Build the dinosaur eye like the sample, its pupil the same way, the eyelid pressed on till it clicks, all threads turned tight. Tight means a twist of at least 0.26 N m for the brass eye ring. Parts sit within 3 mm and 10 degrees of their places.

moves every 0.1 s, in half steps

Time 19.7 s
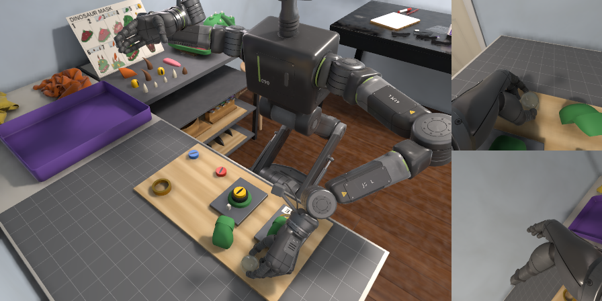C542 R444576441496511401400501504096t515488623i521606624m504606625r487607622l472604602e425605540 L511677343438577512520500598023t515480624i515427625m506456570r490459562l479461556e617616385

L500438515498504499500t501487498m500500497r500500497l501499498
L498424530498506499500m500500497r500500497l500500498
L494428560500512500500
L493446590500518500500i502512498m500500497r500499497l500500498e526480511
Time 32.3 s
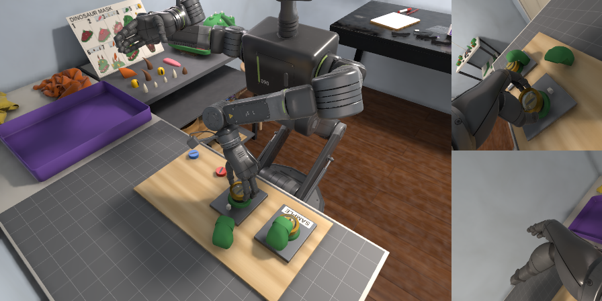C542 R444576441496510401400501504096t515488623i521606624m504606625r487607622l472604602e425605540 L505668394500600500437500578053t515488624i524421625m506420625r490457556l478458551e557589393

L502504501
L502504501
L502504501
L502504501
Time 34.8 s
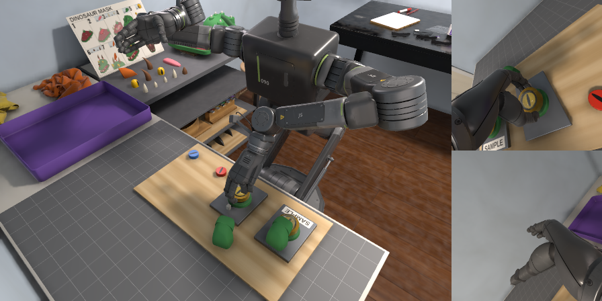C542 R444577441496510401400501504096t515488623i521606624m504606625r487607622l472604602e425605540 L505671395500600500569500572052t517487624i524420625m506420625r490457556l478458551e588591385

L504498500499600502500
L504498500501588503500e561504504
L504498500502580501500t498480497i498512499m500512498
L504498500499572502500
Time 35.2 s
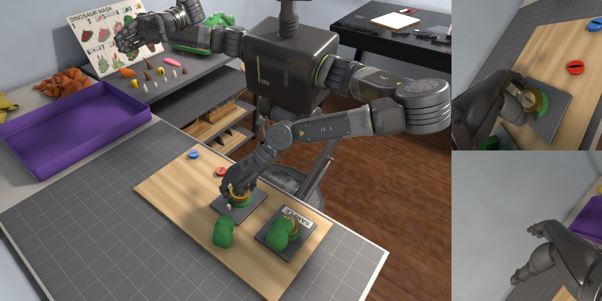C542 R444576441496510401400501504096t515488623i521606624m504606625r487607622l472604602e425605540 L506671395501600500598499520053t517487624i524419626m506419625r490457556l478458551e601593385

L503496497499566502500e517522496
L502496496499562502500e519552486
L502496494501564503500e515574485
L502496494501570503500e502586484
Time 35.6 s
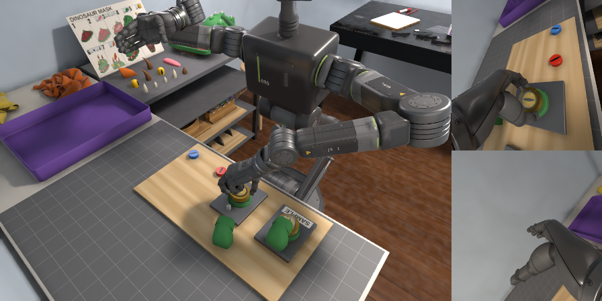C542 R444577441496510401400501504096t515488623i521606624m504606625r487607622l472604602e425605540 L506671395500600500597500476053t516487624i524419626m506419626r490457556l478458551e604601384

L502496494499574502500e486586486
L502498494500586500500
L502498494500598500500
L500498496502598501500
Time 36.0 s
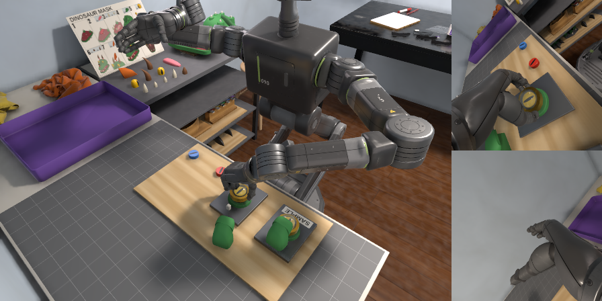C542 R444576441496510401400501504096t515488623i521606624m504606625r487607622l472604602e425605540 L506671395500600500566500425053t517486624i524419626m506419626r490457556l478458551e597614381

L500496496501590503500
L500496496501560503500
L502496496500528500500t497481497i499514498
L502496496
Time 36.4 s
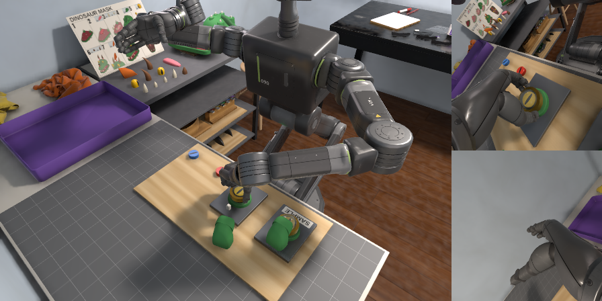C542 R444576441496510401400501504096t515488623i521606624m504606625r487607622l472604602e425605540 L506671395500600500536500407052t516486624i524419626m506418626r490457556l478458551e587618381

hold
hold
L502498501500500500500
hold
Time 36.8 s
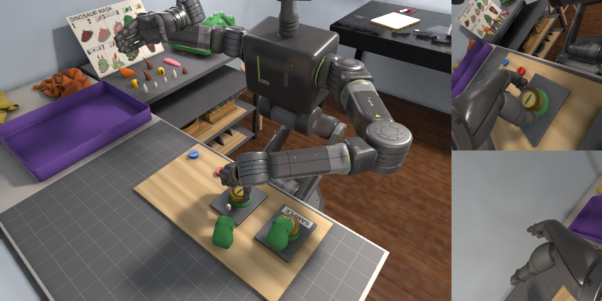C542 R444576441496510401400501504096t515488623i521606624m504606625r487607622l472604602e425605540 L506671395500600500535500406052t515487624i524419626m506419626r490457556l478458551e587617381

hold
hold
L502498501
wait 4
Lt501480497i499512498m500513497
hold
hold
Lt501481497
L501498498500498500500t500491499i499505500m500506499
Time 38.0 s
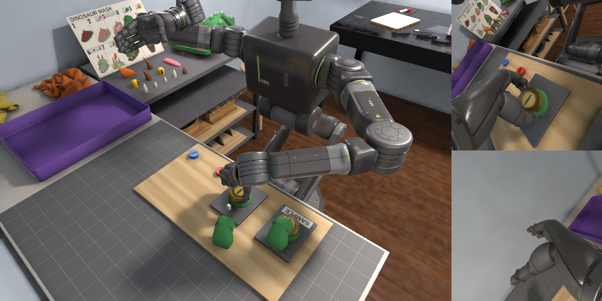C542 R444576441496510401400501504096t515488623i521606624m504606625r487607622l472604602e425605540 L506671395500600500536500407052t515487624i525420625m506419626r490457556l478458551e587618381

L500496496500494500500t499500500i500499500m500500501
L500496494500482500500t500501500m500499500
L500496496499464502500t500502500i500499500m500499500
L502498496500434500500t500502500i500499500m500499499
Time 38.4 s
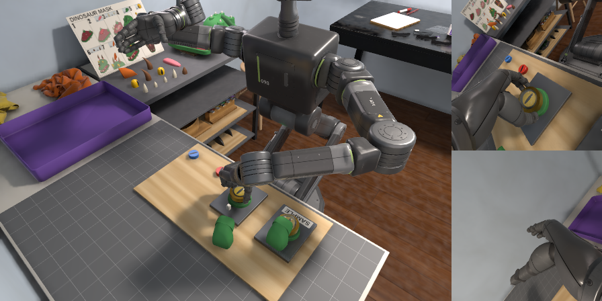C542 R444576441496510401400501504096t515488623i521606624m504606625r487607622l472604602e425605540 L506671395500600500546500411057t515488624i525416625m507416626r490457556l478458551e590617381

L504498500500410500500t500504500i499498500m500498500e574482505
L506498502500400500500t500505500i499496500m500495499r500501502l500501501
L503496503500404500500i498497500r500502506l501502505e559460509
L500496504502412501500m499499500r500501505l500502504
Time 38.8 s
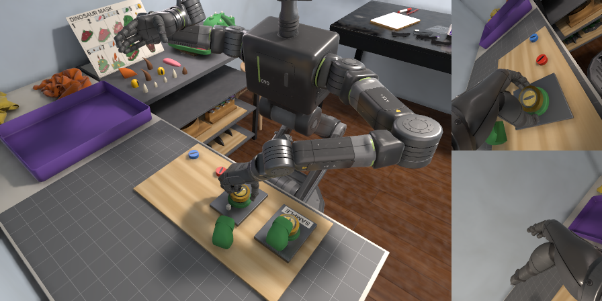C542 R444576441496510401400501504096t515488623i521606624m504606625r487607622l472604602e425605540 L506671394501600500590499456066t515493624i524412626m507412625r490458558l478459552e603613382

L500496504502420501500i499500500r500501503l501501506
L502498505502424501500i500501500m500501500r500502503
L502498505500422500500r500502503l501501504e499496502
L503498503500418500500r500501503l500500502
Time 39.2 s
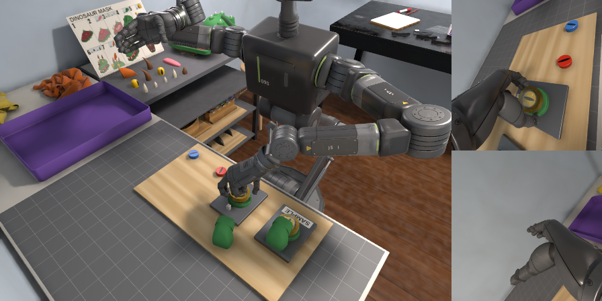C542 R444576441496510401400501504096t515488623i521606624m504606625r487607622l472604602e425605540 L506671395500600500600500508066t515494624i523413626m506412625r490461563l479461559e606608383

L501498503500414500500l500500501
L499500502500406500500r500499501
L497498503501396498500r500499501
L497498503501390498500r500499501e396492494
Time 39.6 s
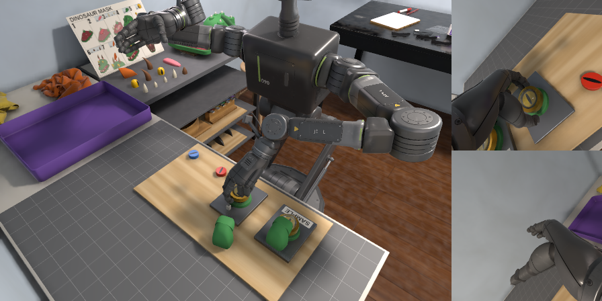C542 R444576441496510401400501504096t515488623i521606624m504606625r487607622l472604602e425605540 L506671395500600501575499566066t515494624i523413626m507412625r490460565l479461560e598609382

L497498501499388497500
L500498500499388497500e382494507
L499498502499388497500e389498512
L499498502499388497500e390468526
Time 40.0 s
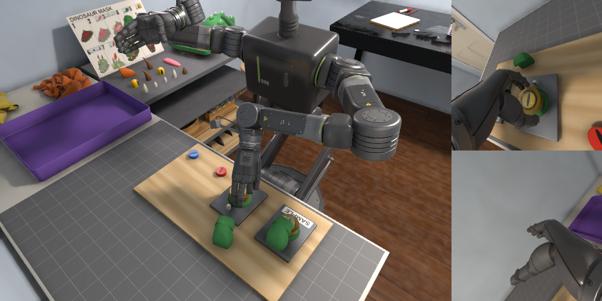C542 R444576441496510401400501504096t515488623i521606624m504606625r487607622l472604602e425605540 L505671395499600500509500600066t515494624i523413626m507412625r490460566l479461560e576608382

L499500502502390496500e398440536
L499496502501402498500e415424543
L501498503501418498500e436440538
L502496501498450499500
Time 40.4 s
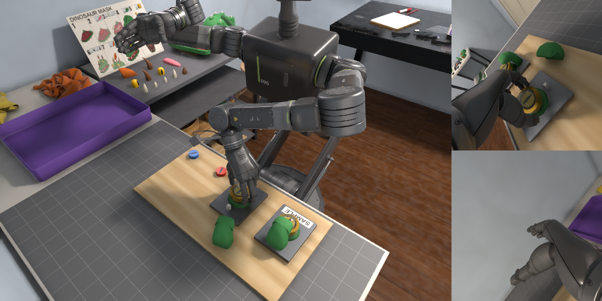C542 R443576441496510401400501504096t515488623i521606624m504606625r487607622l472604602e425605540 L505671395499600500445500583066t515494624i523413626m507412625r490460566l479461560e559596389

L503498499500478500500
hold
hold
hold
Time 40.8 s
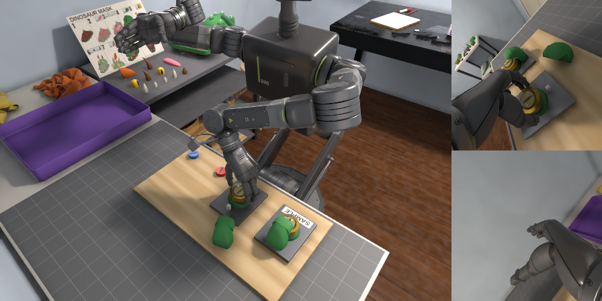C542 R444576441496510401400501504096t515488623i521606624m504606625r487607622l472604602e425605540 L505671395499600500437500578066t515494624i523413626m507412625r490460566l479461560e558595390

hold
hold
L503498499
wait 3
L502498501500502500500t500494500i500505500m500506500
L502498501500504500500t500489500i500511500m500511500
L503498499500506500500t500496500i500501500m500502500
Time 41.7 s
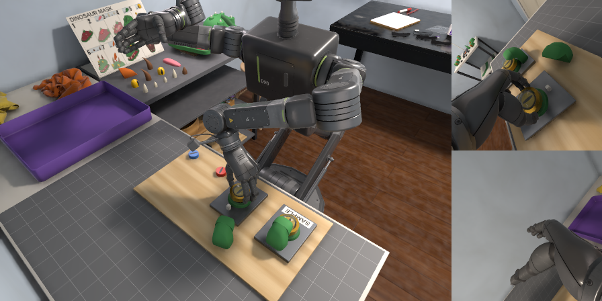C542 R444576441496510401400501504096t515488623i521606624m504606625r487607622l472604602e425605540 L505671395500600500438500579055t515488624i524418626m506418626r490460566l479461560e558595390

L502498501500512500500t501492500i500503500m500503499r500500498l500500498
L504498502500532500500t501484498i499506499m500506498r500500497
L504498502500558500500t501481497i499508499m500509498l501500497e532486492
L504498500499586502500r500500497
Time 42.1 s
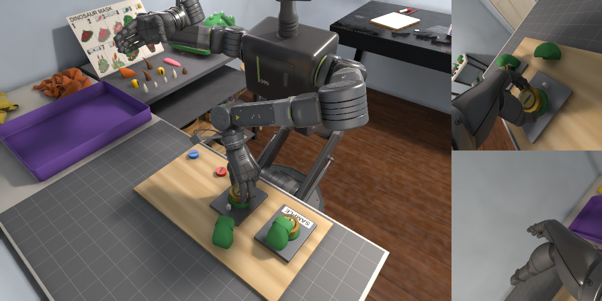C542 R443577441496510401400501504096t515488623i521606624m504606625r487607622l472604602e425605540 L505671395500600500462500593053t516486624i523418625m506418625r490460563l479461557e561594389

L504498500499608502500t500480497i500511499m500512498r500500497l501499498e578482480
L507498499499618502500l500500498
L507498499499620502500t499480497m500511498r500500497l500500498e612496480
L504498500499620502500
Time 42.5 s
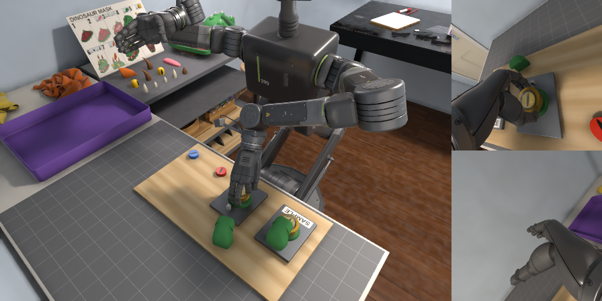C542 R444576441496510401400501504096t515488623i521606624m504606625r487607622l472604602e425605540 L505671395500600500540500592053t517487624i524419625m507419625r490460559l479460554e578592386

L504496500499618502500r500499497l500499498e617514490
L504496500499610502500
L505496498499598502500e576498506
L505498498501586503500t498480497r499499499l500499498e550484510
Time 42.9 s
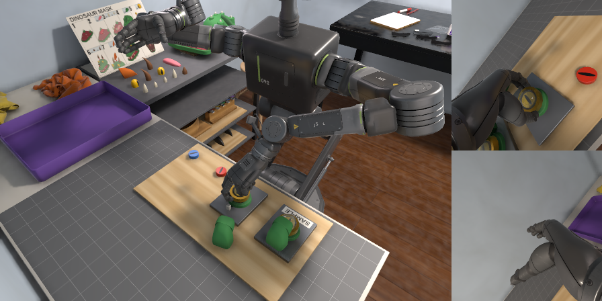C542 R444577441496511401400501504096t515488623i521606624m504606625r487607622l472604602e425605540 L506671395501600500591499541052t517486624i524419625m507418625r490459557l479459553e597594385

L503496497501576503500
L503496497501564503500
L502496496499560502500t498481497r500499499e516526494
L502496494499560502500e519556486
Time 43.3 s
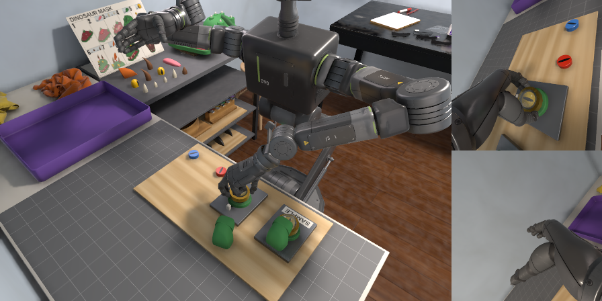C542 R444576441496510401400501504096t515488623i521606624m504606625r487607622l472604602e425605540 L506671395501600500600499497052t516486624i524418625m507418625r490458556l478459551e602593386

L502496494499564502500e518576484
L502496494501568503500e502582484
L502494494501572503500e491582485
L500496494502588501500e467582486
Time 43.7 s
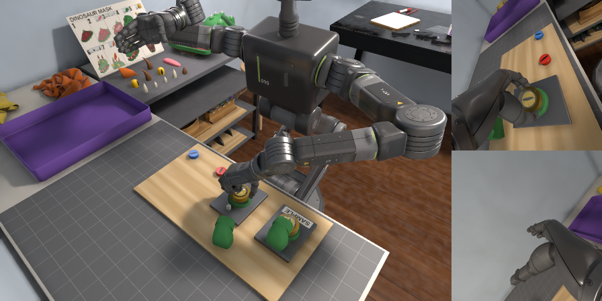C542 R444577441496510401400501504096t515488623i521606624m504606625r487607622l472604602e425605540 L506671395500600499587500451052t516485624i525418625m507417625r490458556l478458551e603608382

L500496494500604500500
L500496496501604503500
L500496496501588503500
L500494496502554501500
